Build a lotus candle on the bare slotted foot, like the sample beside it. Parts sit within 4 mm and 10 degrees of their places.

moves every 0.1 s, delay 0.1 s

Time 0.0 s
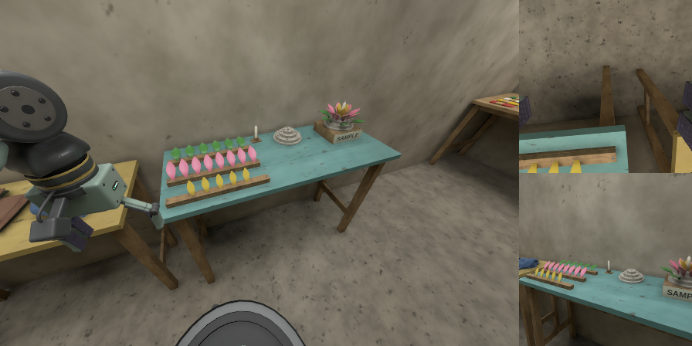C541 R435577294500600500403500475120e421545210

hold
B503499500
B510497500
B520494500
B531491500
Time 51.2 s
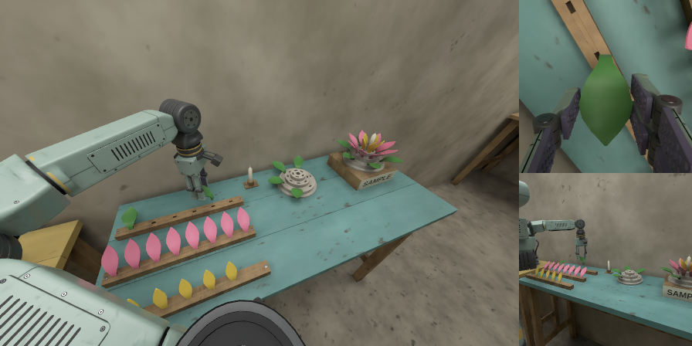C541 R457602349498600499495499400044e415547267

R564500513501454500500e519499544
R565500513500454500500e521504547
R566500514500453500500e527500548
R565500514500453500500e530502547
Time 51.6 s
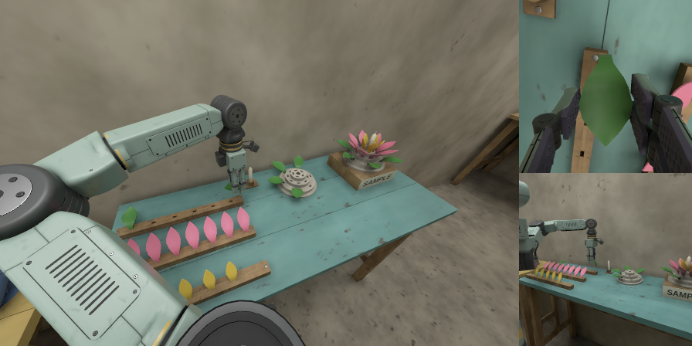C541 R483602354498600498556500417044e423547286

R566500513500453500500e535499544
R565500513500453499500e537504543
R565500513500453499500e540502540
R566500513500453500500e544501538
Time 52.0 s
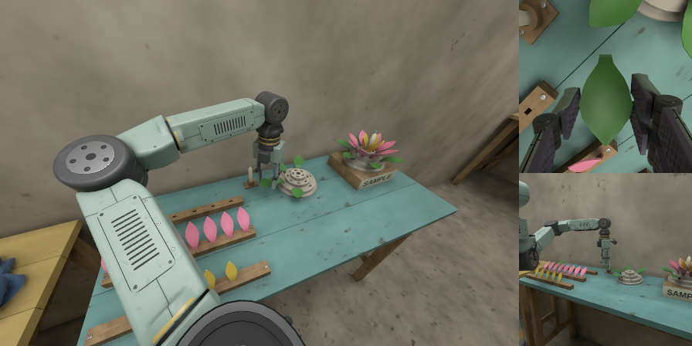C541 R510602360499600497595500470044e437547305

R565500513500454500500e547503535
R566500513500453500500e550500530
R565501513500453499500e551497525
R559499512501458500500e547504522
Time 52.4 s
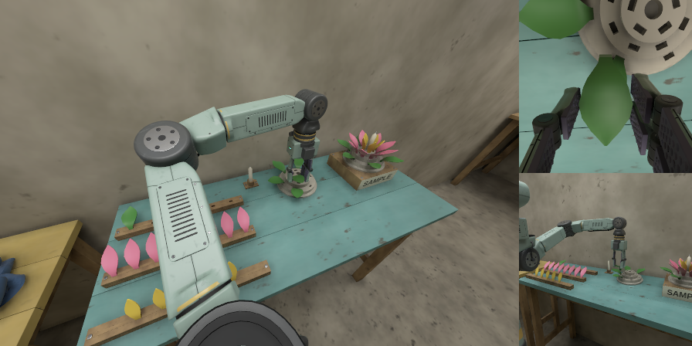C541 R537602365501600496594501534044e457548320

R553500511501462499500e543507519
R537507508501473499500
R522512506501483499500
R510517503500491500500
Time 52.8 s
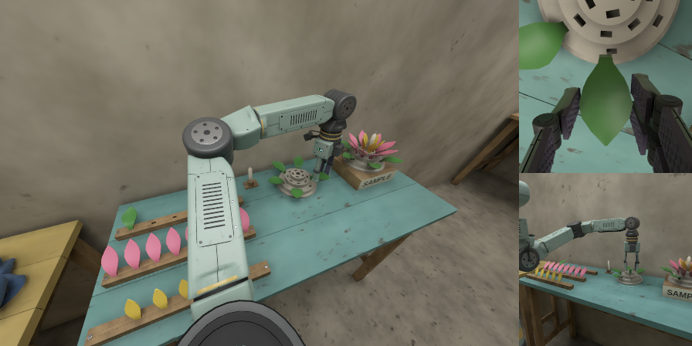C541 R557604369502600498569500573044e475549328

R503519501
R500516501
R499510500
R499505500
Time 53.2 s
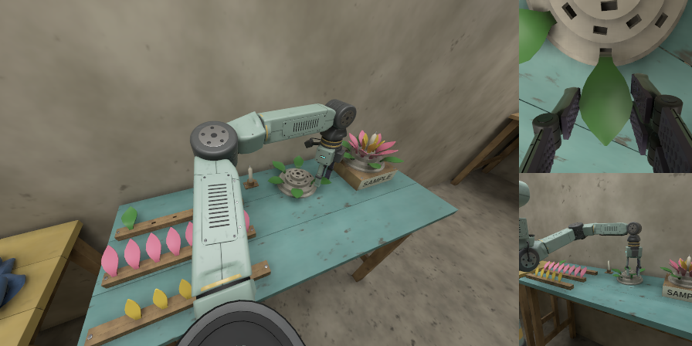C541 R558611370502600497565501576044e477552329

hold
hold
hold
R499502500501500499500
R499504501501501499500
